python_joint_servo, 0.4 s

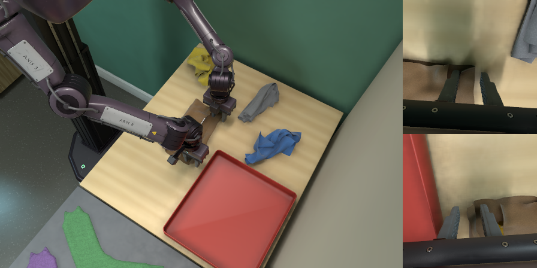R joints 35 5 -46 41 -44 -52 -12, 517 -75 826, 6 0 -100, -100 0 -6, 33. L joints 25 11 -34 51 -41 -57 -24, 500 138 816, 5 0 -100, 100 0 5, 33. Torso joints 947. Base. Camera 799 -510 1957, -24 42 -88, 85 53 2
right.servo_j([0.608, 0.088, -0.811, 0.717, -0.772, -0.912, -0.209])
right.gripper.move(0.033)
left.servo_j([0.435, 0.198, -0.602, 0.896, -0.717, -0.995, -0.420])
left.gripper.move(0.033)
torso.move(0.947)
base.move(0.000, 0.000, 0.000)

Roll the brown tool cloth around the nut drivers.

right.servo_j([0.612, 0.081, -0.817, 0.695, -0.757, -0.899, -0.222])
right.gripper.move(0.030)
left.servo_j([0.453, 0.188, -0.599, 0.869, -0.716, -0.991, -0.428])
left.gripper.move(0.027)
